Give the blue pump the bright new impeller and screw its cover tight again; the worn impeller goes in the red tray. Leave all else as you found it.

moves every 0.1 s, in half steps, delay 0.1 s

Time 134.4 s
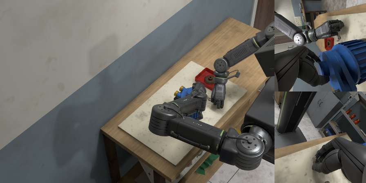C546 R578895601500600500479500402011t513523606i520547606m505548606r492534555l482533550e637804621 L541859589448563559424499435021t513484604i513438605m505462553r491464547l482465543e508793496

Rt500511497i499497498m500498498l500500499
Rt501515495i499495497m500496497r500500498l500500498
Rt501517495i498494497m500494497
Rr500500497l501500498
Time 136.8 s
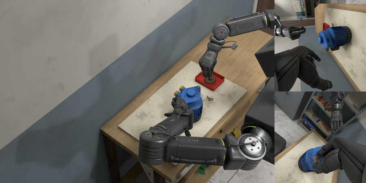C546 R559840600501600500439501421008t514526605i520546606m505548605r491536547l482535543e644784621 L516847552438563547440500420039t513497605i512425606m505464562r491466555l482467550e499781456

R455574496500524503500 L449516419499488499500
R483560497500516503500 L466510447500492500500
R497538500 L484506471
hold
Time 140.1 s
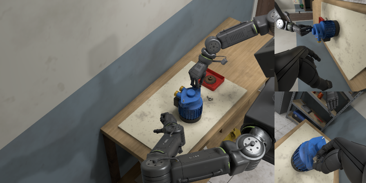C546 R550858600500600500426500433008t513526605i520546605m505547605r492536547l482535543e635789622 L505850537435563542447500416039t513497605i512425606m505464562r491466555l482467550e502787436

hold
R501500499
hold
hold
R501500499506534492500t499508498i499497499m500496498
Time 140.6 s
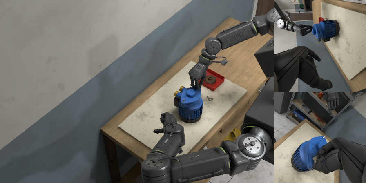C546 R550858599500600500426500433008t513526605i520546605m505547605r492536547l482535543e635788622 L505850537435563542447500416039t513497605i512425606m505464562r491466555l482467550e502786436

R502496496509568486500t500502500i500499500m500499500
R502494496512598481500t500499500i500501500m500501500e497460497
R499494496509612478500t501498500i500501500e487480498
R496494498506622475500t501497500i500502500m500500499
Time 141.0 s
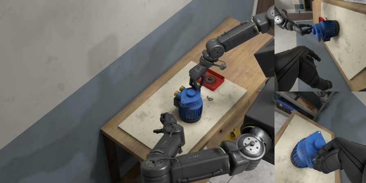C546 R550858599510599503407510464010t512525605i520546606m505551606r492536547l482535543e634783622 L505850537435563542447500415039t513497605i512425606m505464562r491466555l482467550e502786436

R493494504502628473500t501497500i500503500m500500499
R493494507499634476500t500497500i500507500m500502499r500500501l500500501
R496496507498636486500t500500499r500499504l500499503e441496493
R498496507500636494500m500501499r500497504l500498505e445490491
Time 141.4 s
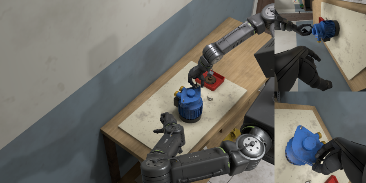C546 R550857599523597491409525533018t513522605i520551606m505555606r492536547l482535543e628782621 L505850537435563542447500415039t513497605i512425606m505464562r491466555l482467550e502786436

R501498507501636499500t500503500m500500499r500499504l500499503e444490490
R504498507501636501500t500503500e438476484
R504498507501636501500t500504500m499499499r500500502l501500501e429464477
R504490504503604500500t501504499m499498499e440446474
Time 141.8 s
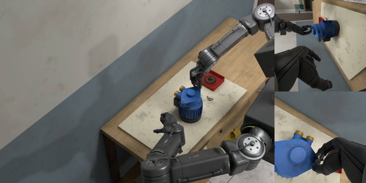C546 R549857600511596476459527587020t512522605i520554606m506556605r492535552l481533547e620780620 L505850537435563542447500415039t513497605i512425606m505464562r491466555l482467550e502786436

R501472501503526500500r500500502e479448484
R500460500508452506500m500498499r500500502l500500501e524468499
R501464501522410518500t502503499m500498500l500500501
R507478504537402531500t501501500l500500501e581522522
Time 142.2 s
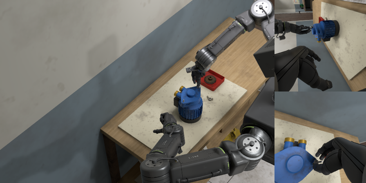C546 R549853600506597477470523593016t513525604i520554606m505554604r492534554l482533548e615772617 L505850537435563542446500416039t513497605i512425606m505464562r491466555l482467550e502786436

R507488504547406544500t500499500m500500501r500500501l500500501e602560527
R507492504549408550500l500500501e622592525
R507494507551410551500l500500501e633598515
R508494509545420545500
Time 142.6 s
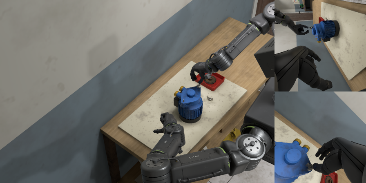C546 R549851602489599502424490565016t513525604i520554606m505554605r492534555l482533549e630779621 L505850537435563542446500416039t513497605i512425606m505464562r491466555l482467550e502787436

R508496506532448531500
hold
hold
R500500500
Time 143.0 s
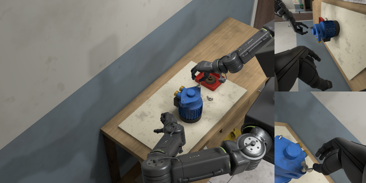C546 R549850604471595513413468537016t513525604i520554606m505554605r492534555l482533550e645789622 L505850537435563542447500416039t513497605i512425606m505464562r491466555l482467550e502787436

hold
hold
Rt507503500i501507501m500503501r500499501
Rt528515496i502525500m501515504r500499510l501499503
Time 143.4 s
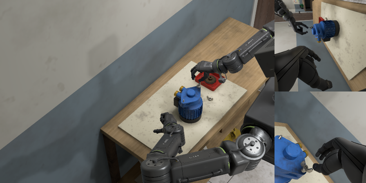C546 R549851604470595513413467537016t513525604i520554606m505554605r492534555l482533550e646789621 L505850537435563542447500416039t513497605i512425606m505464562r491466555l482467550e502787436

Rt541531484i502549490m500542501r498513535l498503521
R501500499500498500500t536544470i501555478m499563486r495553544l490528537
Rt512549463i500537481m498558477r494582521l487560527
R501498499t494537470i500518486r495576493l487567502
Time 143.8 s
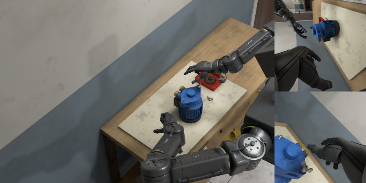C546 R549851604470595513413467536034t557558585i522606594m505605604r489559599l481544580e646789621 L505850537435563542447500415039t513497605i512425606m505464562r491466555l482467550e502787436

Rt491519484i500508493m499509493r499536487l490539492
Rt493505497i498498503m500496504r500509494
Rt497492506i493475517m499468517r501489507l499499501
Rt493480511i492446524m500429506r502452512l502479509
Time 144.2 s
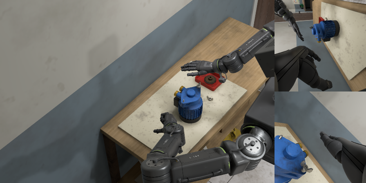C546 R549851604470595513413467536021t549585563i521616587m504622592r486615588l468596578e646789621 L505850537435563542447500416039t513497605i512425606m505464562r491466555l482467550e502787436

Rt484468509i494432515m501420476r505424488l509446499
Rt474461500i498446503m502443459r505433462l513440477
Rt477470495i501470497m502478464r504464457l509458465
Rt484481494i501492498l505487472
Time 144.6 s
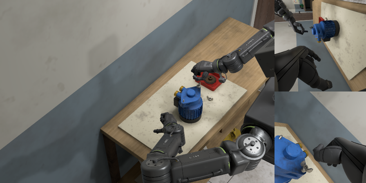C546 R549851604470595513413467536000t530551572i514545606m505538572r491536572l477537571e646789621 L505850537435563542447500416039t513497605i512425606m505464562r491466555l482467550e502787436

Rt494493497i500499500l503499488
R501500499t497498498r500500497l501500496
R499512496t499499499
R497526494t499499499
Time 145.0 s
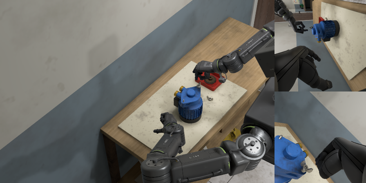C546 R549851604470595513413467536000t520538569i514541605m505536563r491534556l481533551e646789621 L505850537435563542447500416039t513497605i512425606m505464562r491466555l482467550e502787436

R497534494l500500499
R499534496t499500499
R510524499
R523512501
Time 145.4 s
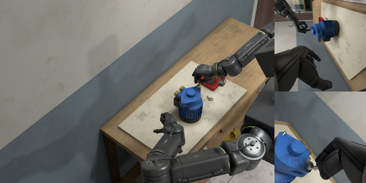C546 R548856603470595513413468536000t518537568i514541605m505536563r491534556l481533550e644791622 L505850537435563542447500415039t513497605i512425606m505464562r491466555l482467550e502787436

R537504501
R547500497
R540500481e536516491
R528500465e516516496
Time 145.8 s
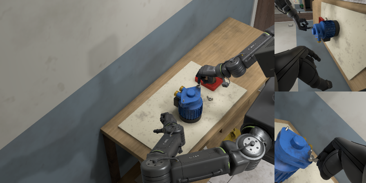C546 R554857604470595513413467536000t518537568i514544606m505536563r491534556l481533550e649793621 L505850537435563542447500416039t513497605i512425606m505464562r491466555l482467550e502787436

R504500455e481512504
R482498451i501496499e450506508
R462500462i501495499
R448498477i501495498
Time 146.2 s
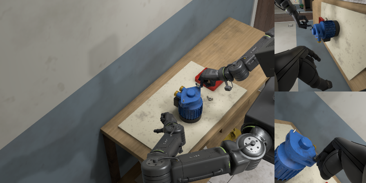C546 R554857597470595513413467536000t518537568i514541605m505536563r491534556l481533550e648795621 L505850537435563542447500416039t513497605i512425606m505464562r491466555l482467550e502786436

R449498501
R457498521
R479498539i499504502
R501500548i499506503
